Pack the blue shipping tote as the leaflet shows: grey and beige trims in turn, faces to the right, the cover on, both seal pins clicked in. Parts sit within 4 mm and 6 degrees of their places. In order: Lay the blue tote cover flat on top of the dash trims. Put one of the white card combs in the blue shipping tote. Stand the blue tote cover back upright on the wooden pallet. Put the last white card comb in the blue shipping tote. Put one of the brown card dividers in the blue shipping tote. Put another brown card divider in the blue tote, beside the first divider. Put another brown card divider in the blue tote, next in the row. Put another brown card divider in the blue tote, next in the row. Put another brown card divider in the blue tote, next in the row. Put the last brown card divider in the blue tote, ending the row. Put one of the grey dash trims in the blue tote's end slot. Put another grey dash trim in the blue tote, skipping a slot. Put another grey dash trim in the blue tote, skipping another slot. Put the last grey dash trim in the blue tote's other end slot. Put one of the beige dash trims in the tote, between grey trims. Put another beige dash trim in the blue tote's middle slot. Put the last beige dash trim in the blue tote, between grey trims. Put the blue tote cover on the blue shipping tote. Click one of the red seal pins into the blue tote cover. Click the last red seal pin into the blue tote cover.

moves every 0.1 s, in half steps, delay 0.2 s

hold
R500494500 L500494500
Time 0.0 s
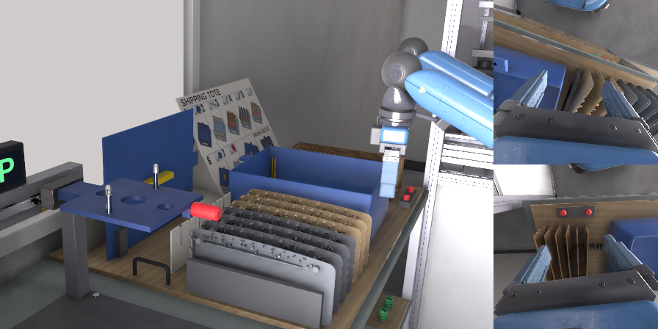C518 R606596615500600500471500404094e672560577 L575596523500600500471500404094e638559478

R500484500e500484500 L500484500e500484500
R500474500e500472500 L500474500e500472500
R500478500e500474500 L500478500e502474498
hold
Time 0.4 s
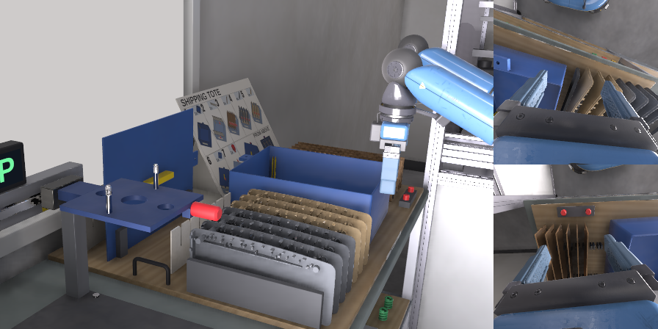C518 R606592615500600500471500404094e672557577 L575592523500600500471500404094e638556478

hold
hold
R500498500 L500498500
hold
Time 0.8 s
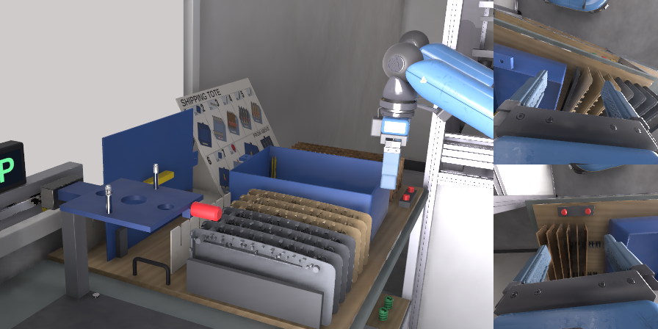C518 R606591615500600500471500404094e672556577 L575591523500600500471500404094e638555478

R498498498500498502460 L498498498
R490492490499492506460 L489492485499498504500
R478484479494484511460 L475484470498494510500
R459470463488466520500 L454474448498490518500
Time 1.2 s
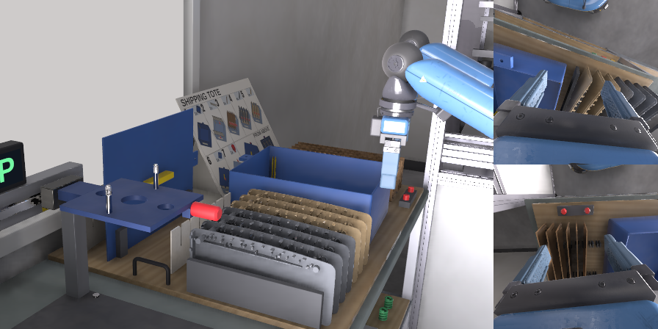C518 R605591614498600500474499403094e672556577 L574590521499600500472500404094e638555478

R439456447482452529500 L434462425497488526500
R426446432481442535460 L420454410496486530500
R420440424481436541460 L415452407498486532500
R416438424482434547462 L413450405499486535500
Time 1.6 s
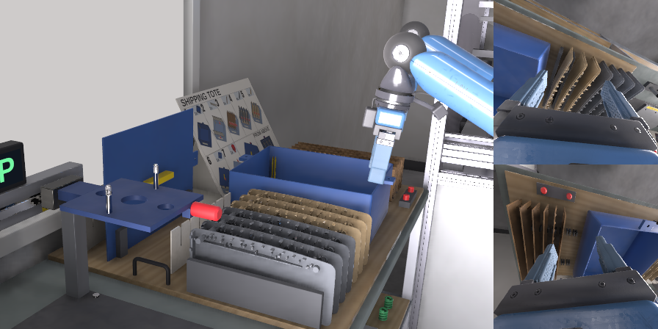C518 R592582603481597484509486401054e669555578 L561583506482598497481494402094e638555475

R417438426486438550500 L413448405499484535500
R426442432492446549500 L413446405499484535500
R437450440495456546500 L413446405501486535500
R455464458497470534500 L414446403501486537500
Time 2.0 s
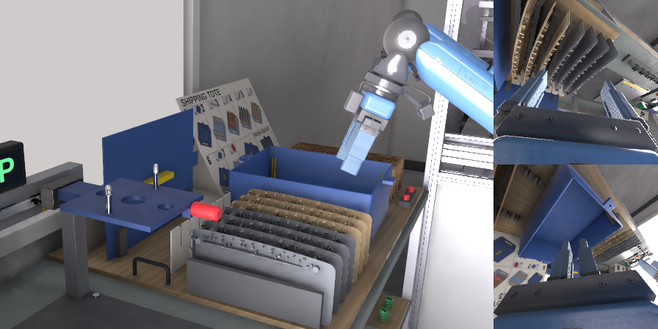C518 R575569587461584462557490419016e664554580 L542572485458591494495491401094e635555471

R474478476498484522500 L414446403503486537500
R488490489498494510500 L415446405503486535500
L417446407503486533500
L420446412505488534500
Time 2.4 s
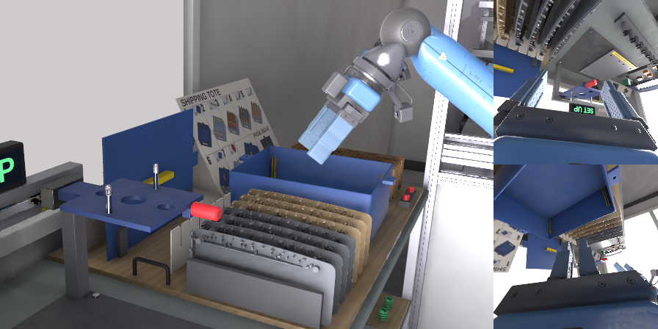C518 R568563580453575454570500429016e662553580 L523560464437577490507493400094e630553467

R500500500500500500500 L431452420504492529500
L450466443504494521500
L470480467503496515500
L487490485500498508500
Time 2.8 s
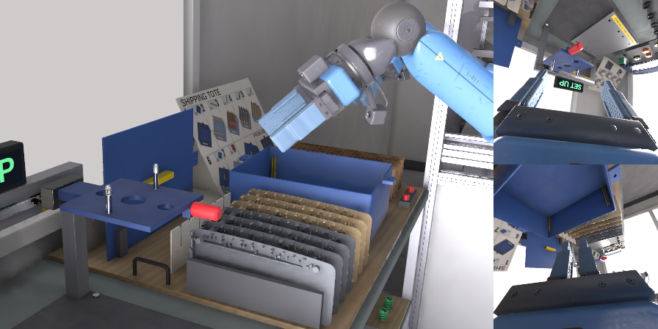C518 R568563580453575454570500429016e662553580 L508551447423563488515499401094e623551462

hold
hold
hold
B500500499
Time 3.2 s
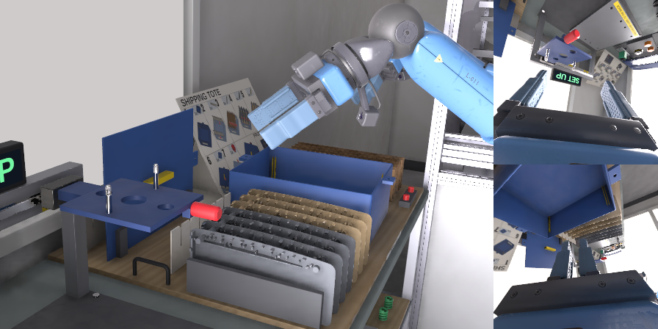C518 R568563580453575454570500429016e662553580 L506549445421560487516500401094e623551462

B502503492
B505509480
B509515467
B512519455
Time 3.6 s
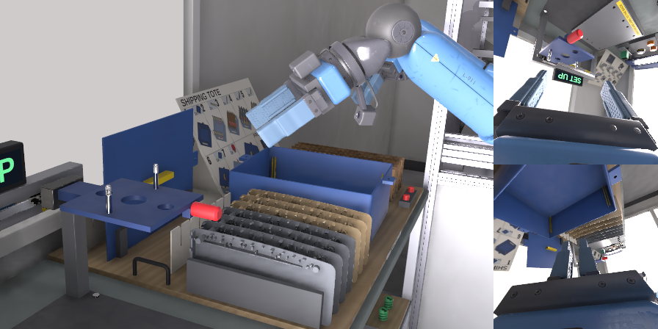C518 R569563583452575455568500427016e662553579 L504549450421560490513500401094e620551462

B515523444
B517527436
B518529431
B519529428
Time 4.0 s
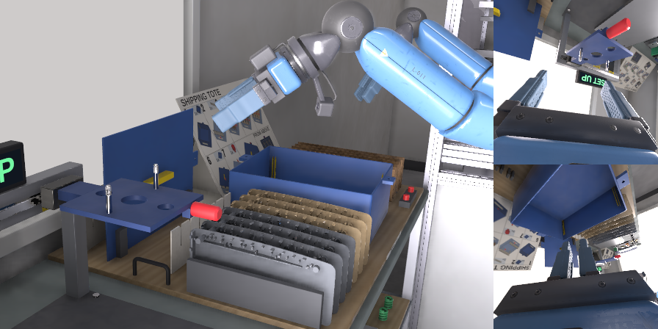C518 R573563594445575464555500416016e665553575 L486549473420560503496500400094e604551467

B520529427
R502500502 L502498502 B519529429
B518527433
B516524440
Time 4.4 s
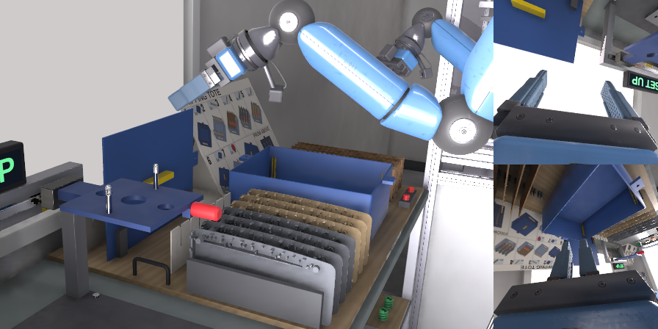C518 R581563608438575477535500406016e667553570 L470549510423560520474500403094e583551478

B513521450
B509516462
B506511474
B503505487
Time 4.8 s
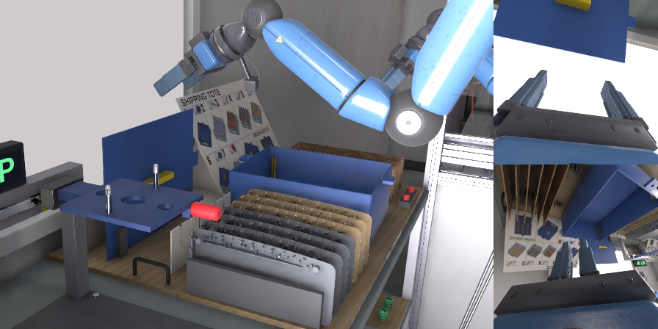C518 R589563618436575487520500402016e668553566 L464550538427561532460500409094e571551488

hold
hold
hold
hold
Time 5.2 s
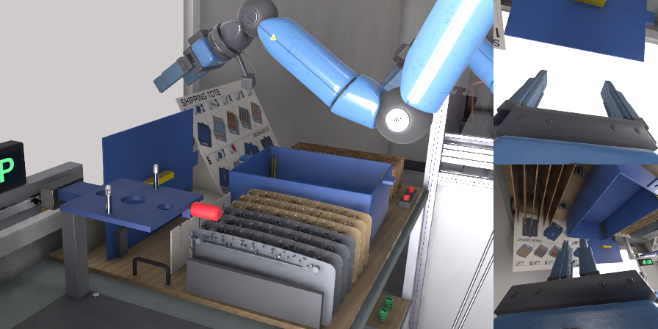C518 R591563619435575488518500402016e668553565 L464549542428560534457500410094e569551490

hold
L498518500
L500538500
L502568500
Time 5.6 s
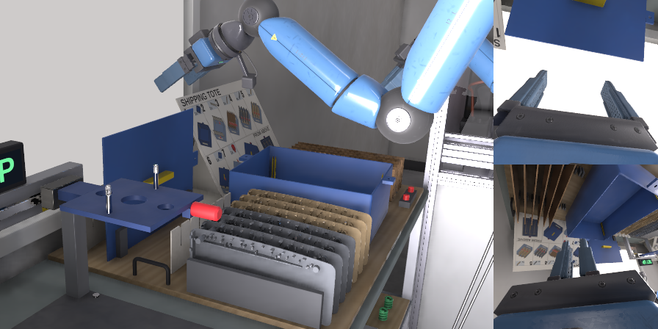C518 R590563619435575488518500402016e668553565 L464551542428560534457500410094e570551489

L502598498
L500618498
L500626500
L500622500
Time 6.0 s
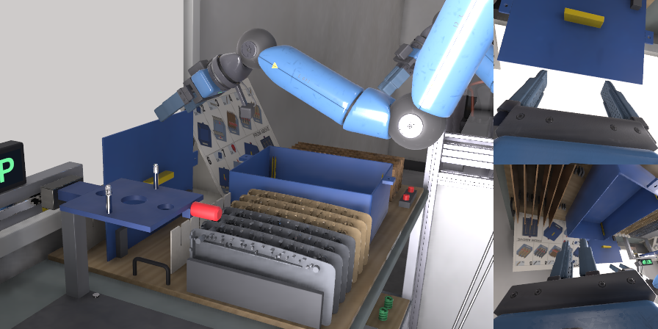C518 R591563619435575488518500402016e668553565 L464571542428561534457500410094e575553487

L500610498
L500580498
L502548498
L502522500
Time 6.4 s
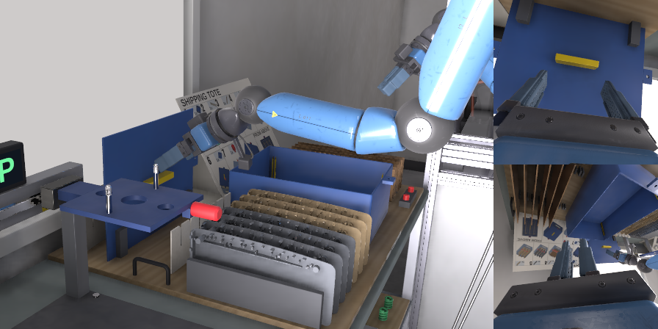C518 R590563619435575488518500402016e668553565 L463594542428560534457500409094e577554486

hold
hold
hold
hold
hold
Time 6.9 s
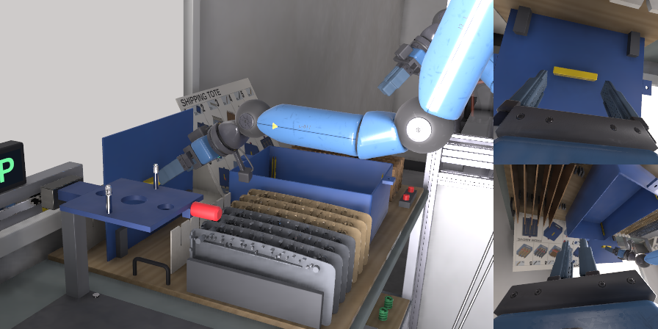C518 R591563619435575488518500402016e668553565 L464597542428560534457500410094e577554486

hold
L500498500
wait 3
L493506505
L484512509
L473520511
L469526514
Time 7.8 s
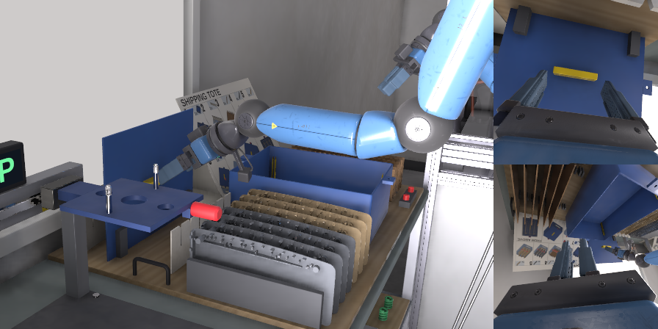C518 R591563619435575488518500402016e668553565 L462598542428560534457500410094e575553487

L473522513
L482516509
hold
L498500500
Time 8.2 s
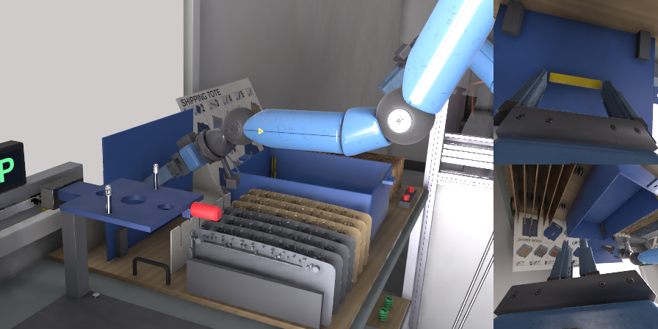C518 R590563619435575488518500402016e668553565 L456603545428560534457500410094e568550490

hold
L500498500500500500460
L502500500500500498460
L500500500500500500460
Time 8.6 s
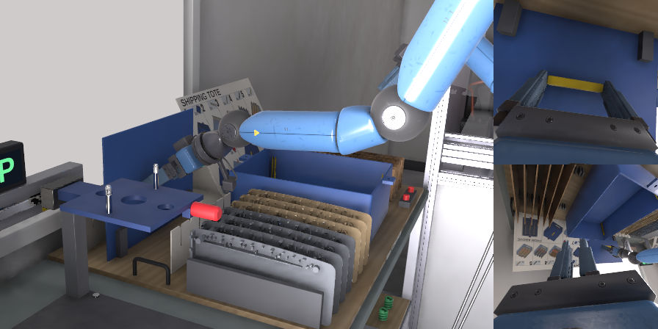C518 R591563619435575488518500402016e668553565 L456604545428560534457500410094e568550490

L500500500500500500460
L500500500500500500490
L500500500500500500490
L500500500500500500490
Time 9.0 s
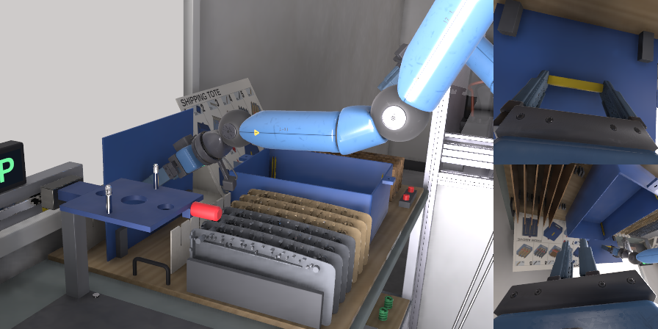C518 R591563619435575488518500402016e668553565 L456604545428561534457500410090e568550490

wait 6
L500502500
hold
hold
L500484500
L500460500
L498418500
L502384500
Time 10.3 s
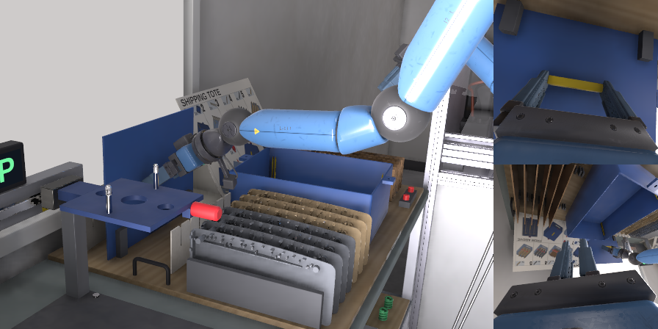C518 R590563619435575488518500402016e668553565 L456600546429562534457500410090e568551490

L504364499500500502500
L507358497496502499500
L515360495487508493500
L528370491478514489500
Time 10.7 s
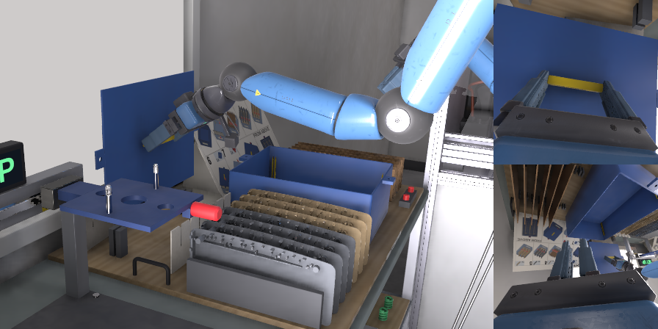C518 R591563619435575488518500402016e668553565 L457574545430563533457499410090e568551490

L552398484466524485500
L575428474457536483500
L593468464449546481500
L603502456443550480500
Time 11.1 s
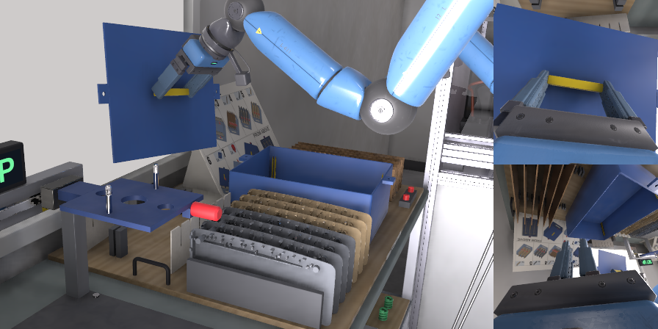C518 R590563619435575488518500402016e668553565 L468552541444578527440483422090e562547494

L601524443440552486500
L596534432436552491500
L589542422433550497500
L584544417432550502500
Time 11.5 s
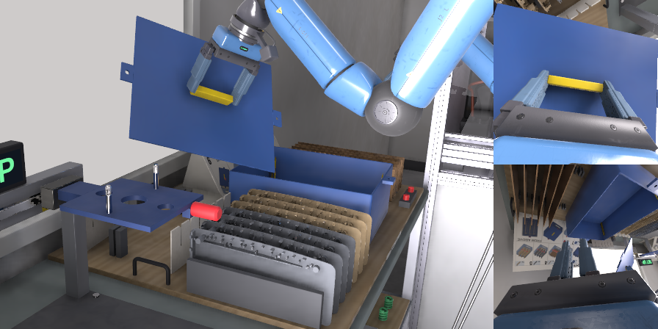C518 R591563619435575488518500402016e668553565 L490556529459591505414464465090e569550493

L581548412432548502500
L579554412431544500500
L574572419433538490500
L568592428439530479500
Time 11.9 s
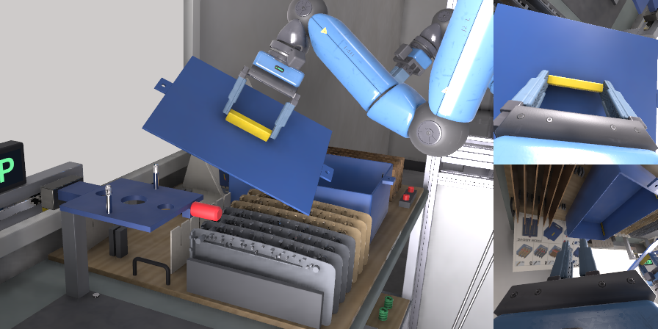C518 R591563619435575488518500402016e668553565 L508567510454585474411458519090e589556482

L552606447451516470500
L533608466464506464500
L518582483479500471500
L509550494491496482500
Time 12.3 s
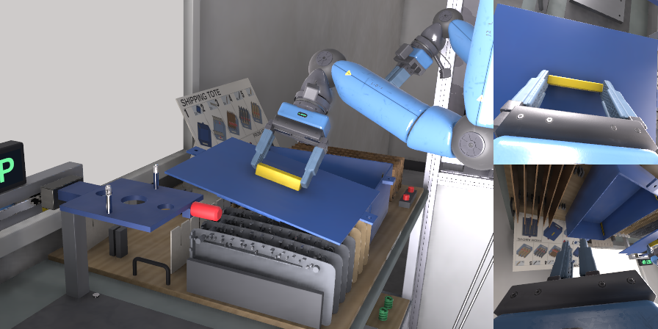C518 R591563618435575488518500402016e668553565 L519590498467579448410490544090e597557476

L506520499498496491500
hold
hold
L502498500
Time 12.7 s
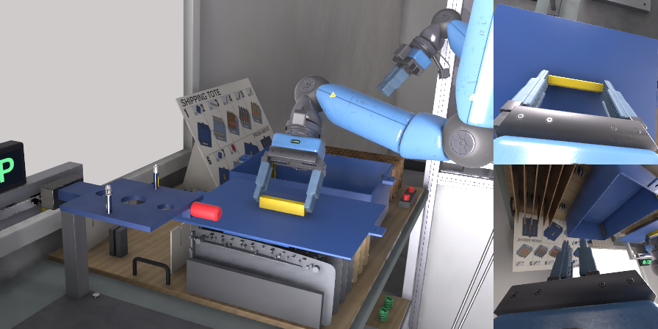C518 R590563619435575488518500402016e668553565 L520597497475579445409500542090e596557477

hold
L500500502
L500510500
L500520500498502500500
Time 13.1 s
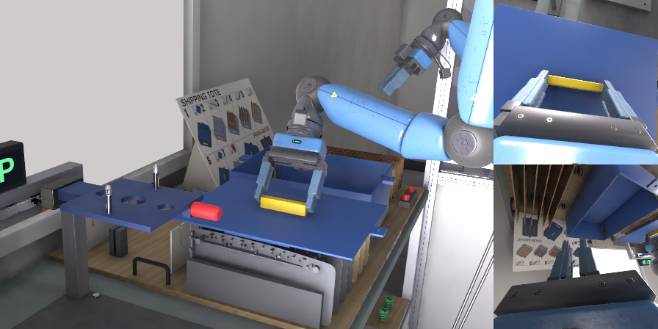C518 R591563619435575488518500402016e668553565 L520597497475579445409500542090e596557477

L500524498
L502522500
L502512500
hold
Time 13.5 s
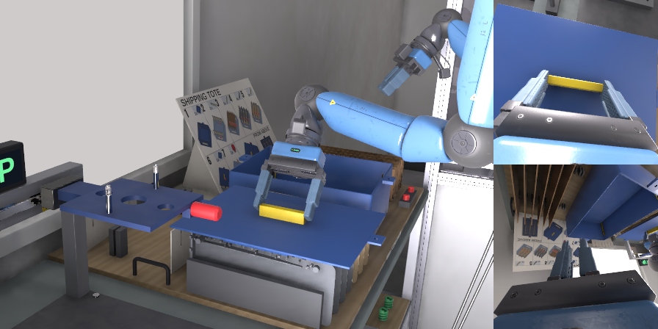C518 R591563619435575488518500402016e668553565 L520602497474579444409501542090e596557477

hold
L500502498500500500510
hold
hold
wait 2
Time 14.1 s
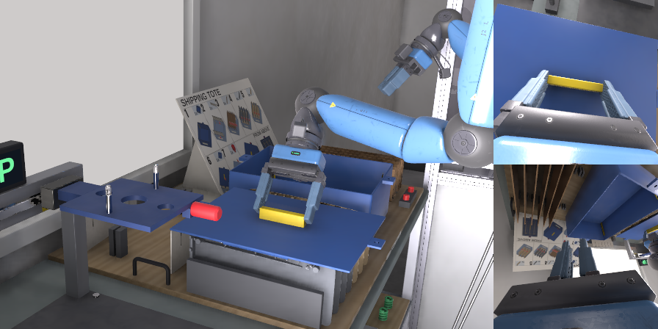C518 R591563619435575488518500402016e668553565 L520603497474579444409500543094e596557477

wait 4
L500498500
hold
hold
hold
L504486509
L507474518502498500460
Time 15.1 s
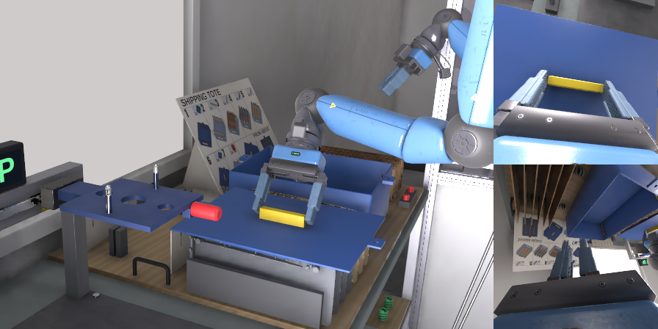C518 R591563619435575488518500402016e668553565 L520603497474579444409500543094e596557477

L498472522505492505460
L482476519511482515460
L459478520521468525460
L441480521530454533460
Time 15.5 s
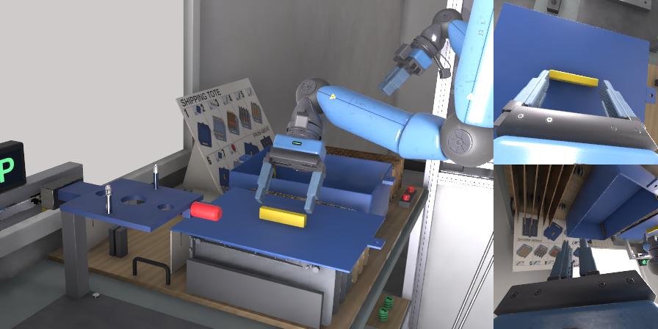C518 R591563619435575488518500402016e668553565 L519597501473580446407493536073e594557479

L428478522535446538468
L424478521539442539500
L424478521539440537500
L426476524540438533500
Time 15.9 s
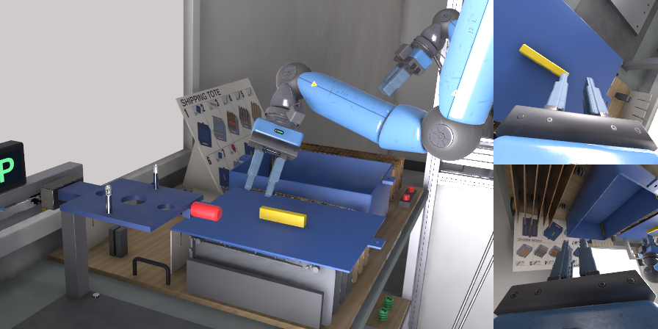C518 R591563619435575488518500402016e668553565 L504593506470585457407464492026e585556485

L426476524543438531500
L424476523543438531500
L426476524541436527500
L426476524542436525500
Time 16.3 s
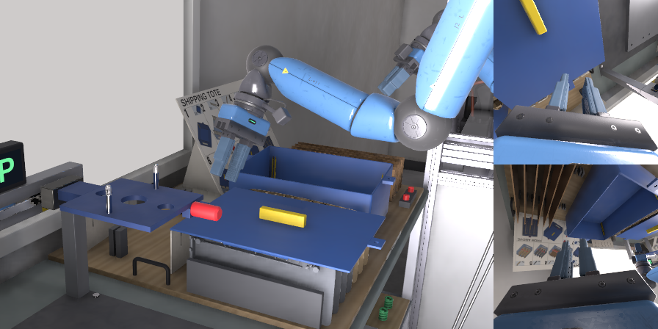C518 R591563619435575488518500402016e668553565 L487588511467589469435455439026e574553489

L424476523544436523500
L426476524545436519500
L426474524545436517500
L426474522546436515500
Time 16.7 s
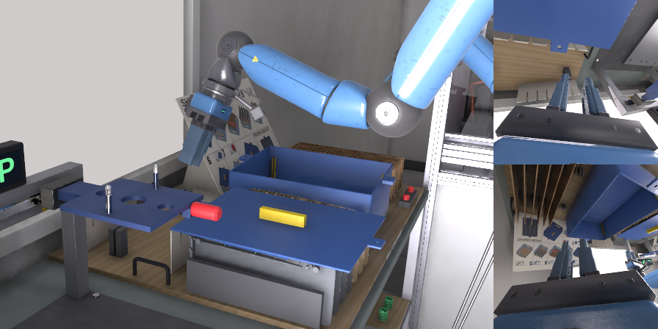C518 R591563619435575488518500402016e668553565 L471583517464591482481474405026e562547493

L428476522546436514500
L428476524547436512500
L428476524547438508500
L428474522546438505500
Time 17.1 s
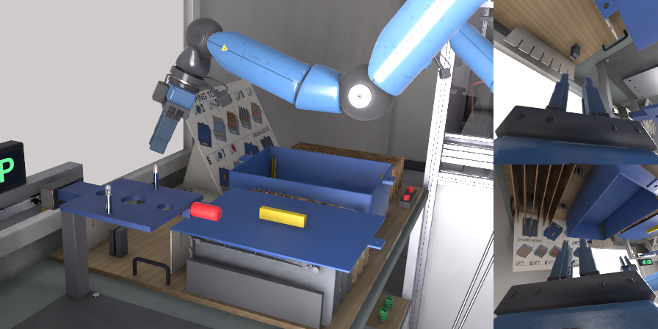C518 R591563619435575488518500402016e668553565 L454577522460591495531509405026e550540495

L428476522546438503500
L430476520547440501500
L437478520543446499500
L445480517539452498500
